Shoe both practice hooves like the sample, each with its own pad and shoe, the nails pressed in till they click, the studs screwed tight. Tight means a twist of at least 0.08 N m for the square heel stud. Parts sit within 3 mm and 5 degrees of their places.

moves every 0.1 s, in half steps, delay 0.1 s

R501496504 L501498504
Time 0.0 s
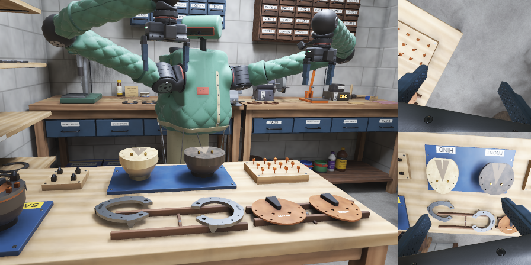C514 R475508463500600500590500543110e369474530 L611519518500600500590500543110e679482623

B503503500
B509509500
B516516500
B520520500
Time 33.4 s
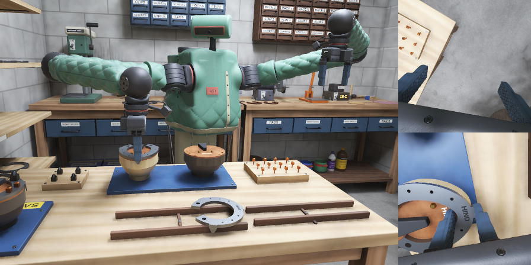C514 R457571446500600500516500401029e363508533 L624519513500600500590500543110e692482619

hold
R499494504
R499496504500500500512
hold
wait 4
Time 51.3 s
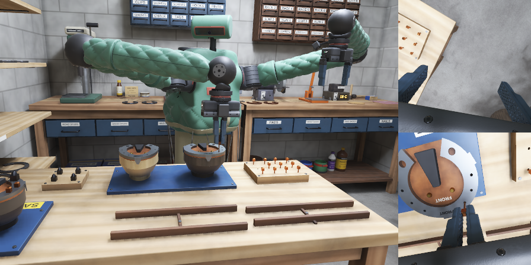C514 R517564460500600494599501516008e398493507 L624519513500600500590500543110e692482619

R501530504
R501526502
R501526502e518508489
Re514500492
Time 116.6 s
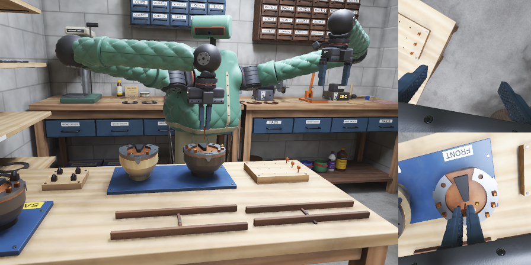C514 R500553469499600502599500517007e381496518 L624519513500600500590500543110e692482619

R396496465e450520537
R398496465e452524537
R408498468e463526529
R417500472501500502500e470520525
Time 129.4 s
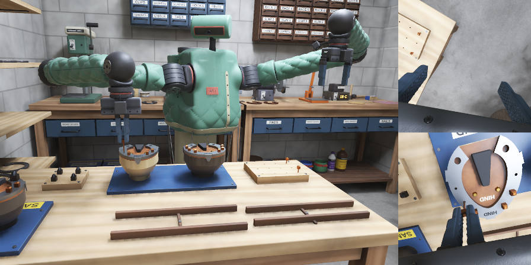C514 R444562454502600495599499516007e353514546 L624519513500600500590500543110e692482619

R501530502
R501530504
R501526504
R501524504
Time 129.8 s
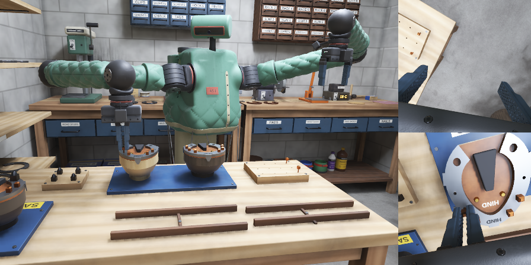C514 R445568453502600494599499516007e353515546 L624519514500600500590500543110e692482619

R501516502
hold
hold
R501502502
R501498502500500500512
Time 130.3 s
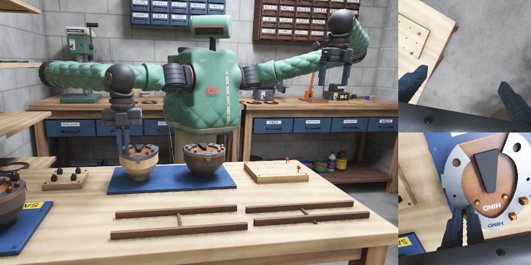C514 R445569453502600495599499516007e353515545 L624519513500600500590500543110e692483618

R501496502
hold
hold
R501492504
R504470505
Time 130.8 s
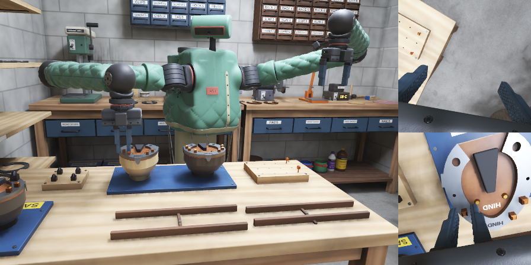C514 R445569453502600495599499516019e353515545 L624519513500600500590500543110e692482619

R514448506
R549450511e529466465
R584468516e545460446
R602482516e555460436
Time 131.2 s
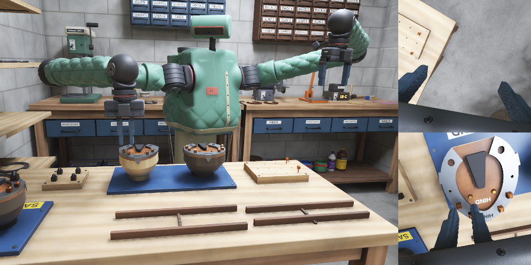C514 R449562454502600495599499516019e355513543 L624519514500600500590500543110e692483619

R606496520
R608498521502500499500
R606498520
R609496518e576462432
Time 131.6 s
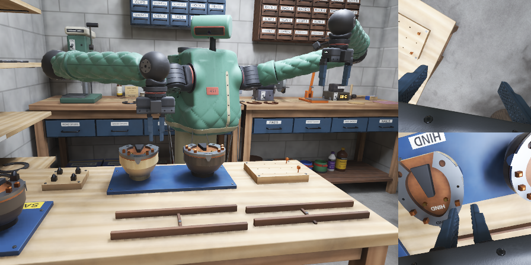C514 R474560458502600495599499516019e369504528 L624519513500600500590500543110e692482619

R610496520502500499500e583462433
R610496520e587468433
R607498519e588474437
R607496519500500500500e591472441
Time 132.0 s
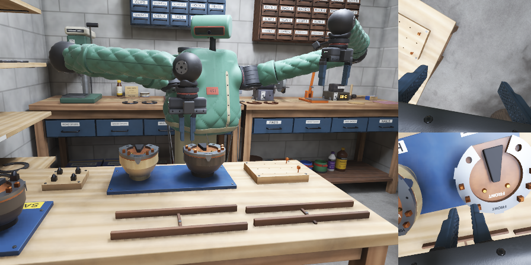C514 R498560461501600496599499516019e385496515 L624519513500600500590500543110e692482619

R606496520e594474444
R606496520500500500500e597476447
R606500520502500499500e600486448
R607506519e605488451
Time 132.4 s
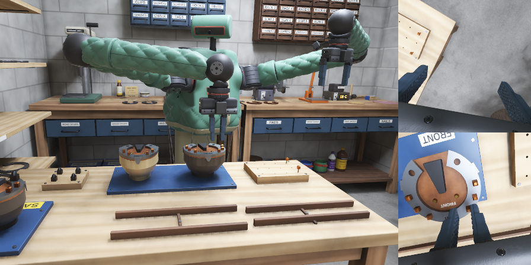C514 R521560465501600497599500516019e403491505 L624519513500600500590500543110e692482619

R606516520e608492455
R603522518500500500500
R601524519
R604528520502500499500
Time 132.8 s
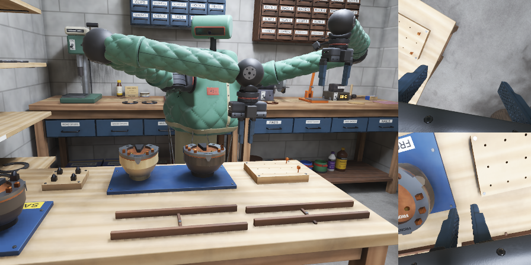C514 R544565468500600498599500516019e424489496 L624519513500600500590500543110e692482619

R601526519e608512469
R603528518e613510474
R601526519e612514478
R597526520e609520481
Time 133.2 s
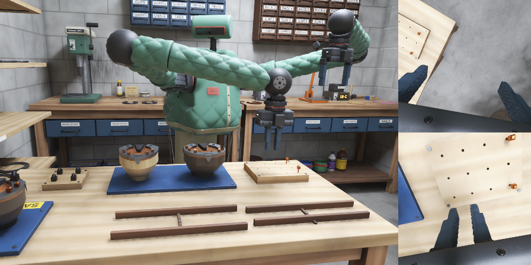C514 R566571471500600499599500516019e446490491 L624519513500600500590500543110e692482619

R588526516500500500500e598522486
R570532513e587526490
R548540509
R524544505
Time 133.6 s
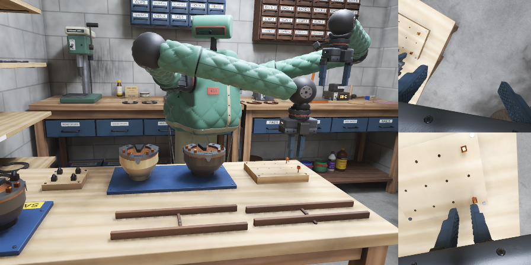C514 R584578474500600499599501516019e463494489 L624519514500600500590500543110e692482619

R505544503
R498526501
hold
hold
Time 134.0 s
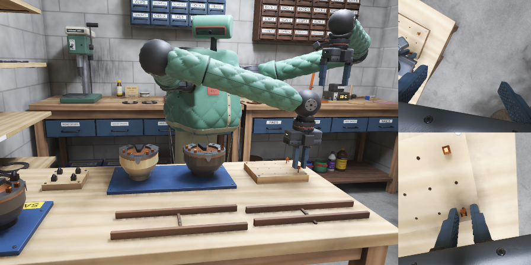C514 R586586474500600499599500516019e464497488 L624519514500600500590500543110e692482619

R499496502502500499500
hold
hold
hold
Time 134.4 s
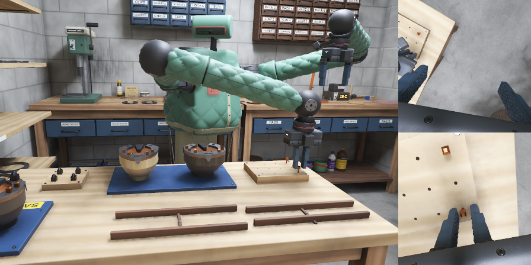C514 R587586475500600500599500516019e464497488 L624519514500600500590500543110e692482619

hold
R496496501
R494498500
hold
hold
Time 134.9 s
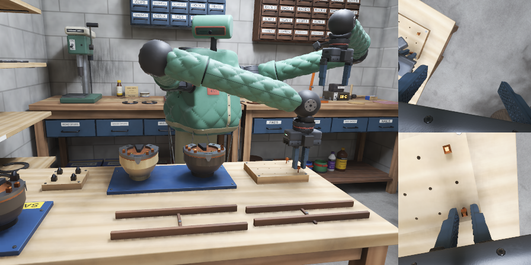C514 R586586474500600500599500516019e464498488 L624519514500600500590500543110e692482619

hold
R498496501500500500480
hold
hold
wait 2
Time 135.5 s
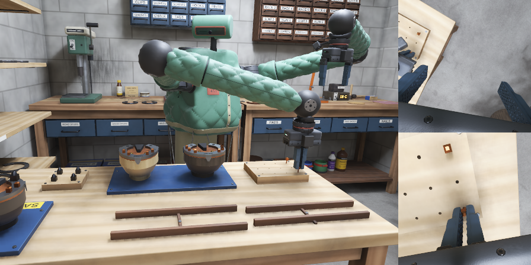C514 R586586474500600500599500516007e464497488 L624519514500600500590500543110e692482619

hold
R499470502
R494442502
R477422500e485470506
R458418498e465468508
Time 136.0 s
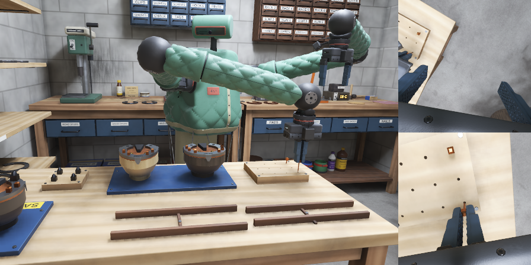C514 R584576474500600500599500516007e461492489 L624519514500600500590500543110e692482619

R429432493e440482507
R407454494e421492508
R397466490e410498511
R395466491e413500515
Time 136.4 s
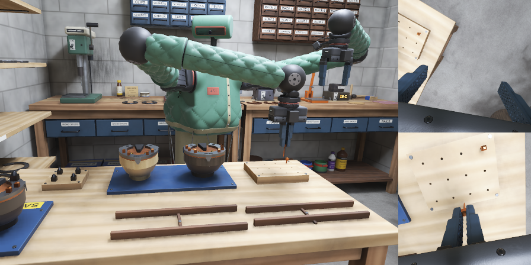C514 R567565473501600500599499516007e443488492 L624519514500600500590500543110e692482619

R393466491e407502518
R398464494502500499500e412504521
R398464494e415504524
R398466492e418504528
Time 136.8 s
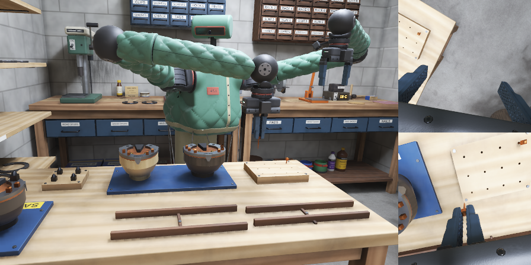C514 R544558471501600501599499516007e421487498 L624519514500600500590500543110e692482619

R395470491
R398476492
R394484493
R394492493e425522536
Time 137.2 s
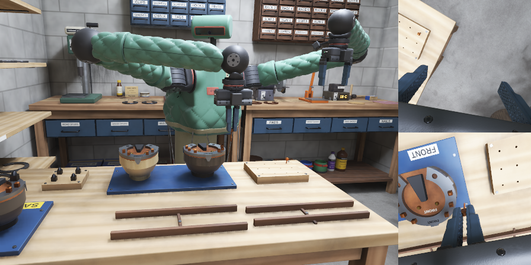C514 R521553469501600501599499516007e400490507 L624519513500600500590500543110e692482619

R393496491e424520540
R394498493e429524541
R394496493502500501500e429528543
R396496492
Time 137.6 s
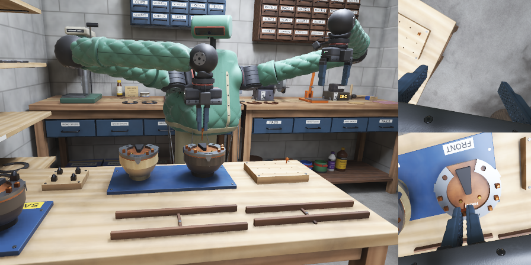C514 R498553467501600501599498516007e381495518 L624519513500600500590500543110e692482619

R396498492
R396498494500500500500
R405498494
R419500494e462518536
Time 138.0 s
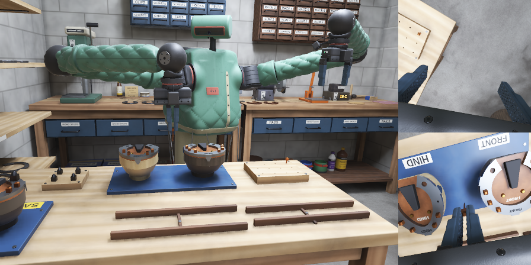C514 R476554465502600502599498516007e366504530 L624519513500600500590500543110e692482619

R441510496e476514524
R462518498
R482516501
hold
